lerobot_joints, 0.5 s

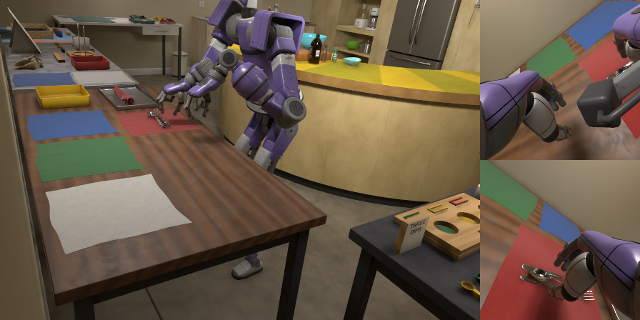R joints 53 -2 -64 108 -24 -115 65, 436 56 937, 18 -13 -97, 94 -27 21, 35, tips 15 22 125, 24 72 126, 7 72 125, -10 40 66. L joints 27 41 -5 142 31 -99 35, 391 232 975, 0 0 -100, -100 -2 0, 36, tips 15 -21 124, 24 -72 126, 7 -72 125, -10 -40 66. Torso joints 471. Base. Camera 953 1445 1409, -48 -77 -41, -86 50 8
{"right_j1.pos": 53.1, "right_j2.pos": -1.8, "right_j3.pos": -63.7, "right_j4.pos": 107.5, "right_j5.pos": -23.6, "right_j6.pos": -115.0, "right_j7.pos": 65.2, "right_grip.pos": 36, "right_thumb_x.pos": 14.7, "right_thumb_y.pos": 22.1, "right_thumb_z.pos": 124.8, "right_index_x.pos": 24.1, "right_index_y.pos": 71.7, "right_index_z.pos": 125.6, "right_middle_x.pos": 6.6, "right_middle_y.pos": 72.2, "right_middle_z.pos": 125.4, "right_ring_x.pos": -9.9, "right_ring_y.pos": 40.4, "right_ring_z.pos": 65.7, "left_j1.pos": 26.7, "left_j2.pos": 41.1, "left_j3.pos": -5.3, "left_j4.pos": 141.9, "left_j5.pos": 30.7, "left_j6.pos": -99.5, "left_j7.pos": 35.1, "left_grip.pos": 37, "left_thumb_x.pos": 14.7, "left_thumb_y.pos": -21.5, "left_thumb_z.pos": 124.3, "left_index_x.pos": 23.8, "left_index_y.pos": -71.9, "left_index_z.pos": 125.6, "left_middle_x.pos": 6.7, "left_middle_y.pos": -72.3, "left_middle_z.pos": 125.0, "left_ring_x.pos": -9.8, "left_ring_y.pos": -40.2, "left_ring_z.pos": 65.6, "t1.pos": 470.9, "forward.pos": 0.0, "left.pos": 0.0, "turn_left.pos": 0.0}

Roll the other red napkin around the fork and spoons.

{"right_j1.pos": 45.8, "right_j2.pos": 17.7, "right_j3.pos": -51.9, "right_j4.pos": 131.4, "right_j5.pos": -5.9, "right_j6.pos": -111.4, "right_j7.pos": 55.4, "right_grip.pos": 37, "right_thumb_x.pos": 14.8, "right_thumb_y.pos": 21.7, "right_thumb_z.pos": 124.8, "right_index_x.pos": 24.1, "right_index_y.pos": 72.0, "right_index_z.pos": 125.5, "right_middle_x.pos": 6.5, "right_middle_y.pos": 72.5, "right_middle_z.pos": 125.4, "right_ring_x.pos": -9.9, "right_ring_y.pos": 39.8, "right_ring_z.pos": 65.1, "left_j1.pos": 31.8, "left_j2.pos": 31.9, "left_j3.pos": -23.3, "left_j4.pos": 140.1, "left_j5.pos": 15.0, "left_j6.pos": -102.3, "left_j7.pos": 39.9, "left_grip.pos": 38, "left_thumb_x.pos": 14.9, "left_thumb_y.pos": -21.0, "left_thumb_z.pos": 124.3, "left_index_x.pos": 23.7, "left_index_y.pos": -72.2, "left_index_z.pos": 125.6, "left_middle_x.pos": 6.7, "left_middle_y.pos": -72.6, "left_middle_z.pos": 124.9, "left_ring_x.pos": -9.8, "left_ring_y.pos": -40.2, "left_ring_z.pos": 65.7, "t1.pos": 471.2, "forward.pos": 0.1, "left.pos": -0.2, "turn_left.pos": 0.0}
